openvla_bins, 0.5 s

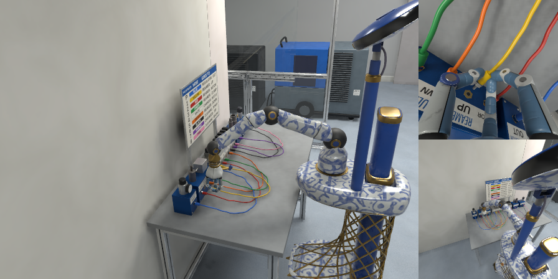R 30 265 1814, 2 88 47, -19 46 -87, 8, tips 0 -15 146, 9 9 144, -3 8 142. Base. Camera 1928, -7 -89 -45

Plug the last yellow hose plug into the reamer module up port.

114 125 133 125 127 119 15 128 128 128 128 128 128 128 128 128 128 128 128
